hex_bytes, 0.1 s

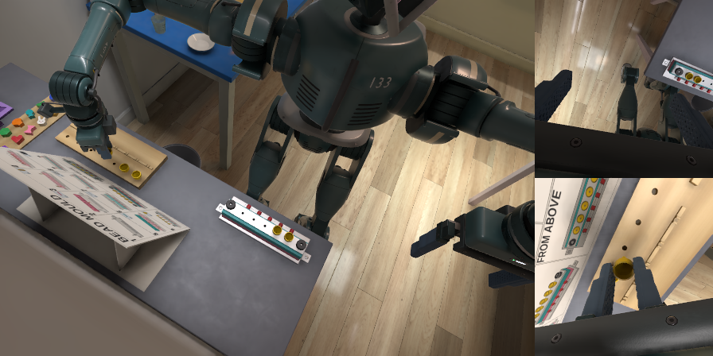R -323 687 441, -1 100 -1, -19 0 98, 22. L 337 415 109, 1 100 0, -94 1 35, 110. Base. Camera 773, 11 86 49, 99 -13 0

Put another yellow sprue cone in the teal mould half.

76C7927657FF7EC800D41800800800800800800000800800800
